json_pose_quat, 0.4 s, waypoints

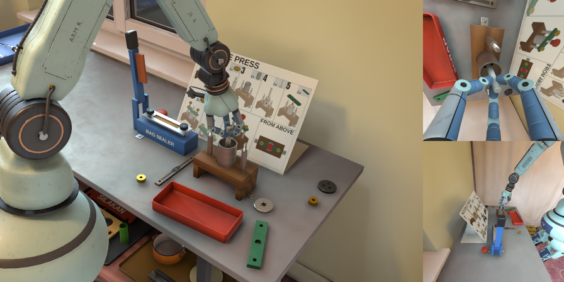R 435 -152 920, 25 -10 -96, 88 -39 27, 8, tips 0 -9 146, 12 7 146, -11 7 146. Base. Camera -400 -683 1586, 67 47 -58, 60 -80 5
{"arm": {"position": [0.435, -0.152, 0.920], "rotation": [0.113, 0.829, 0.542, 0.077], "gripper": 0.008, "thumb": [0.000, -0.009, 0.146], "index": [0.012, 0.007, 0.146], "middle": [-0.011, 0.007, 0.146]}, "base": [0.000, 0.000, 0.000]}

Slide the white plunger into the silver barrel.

{"arm": {"position": [0.434, -0.152, 0.918], "rotation": [0.114, 0.829, 0.543, 0.076], "gripper": 0.017, "thumb": [0.000, -0.015, 0.146], "index": [0.017, 0.010, 0.146], "middle": [-0.016, 0.009, 0.146]}}
